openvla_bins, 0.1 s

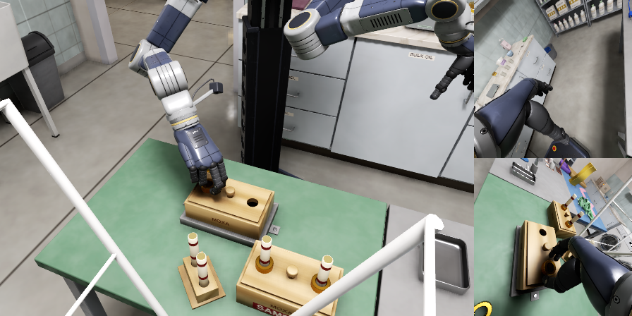R -64 51 817, -2 75 66, 61 53 -59, 41, tips 15 19 124, 23 74 125, 6 74 125, -10 40 66, -22 39 59. L 499 -153 821, -2 77 63, -94 20 -28, 96, tips 15 12 123, 21 -106 124, 4 -106 125, -13 -107 122, -28 -104 102. Base. Camera 682, 1 -75 -66

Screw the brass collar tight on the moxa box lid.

128 128 127 129 97 103 109 128 128 128 128 128 128 128 128 128 128 128 128 128 128 128 128 128 128 128 128 128 255 128 128 128 128 128 128 128 128 128 128 128 128 128 128 128 128 128 128
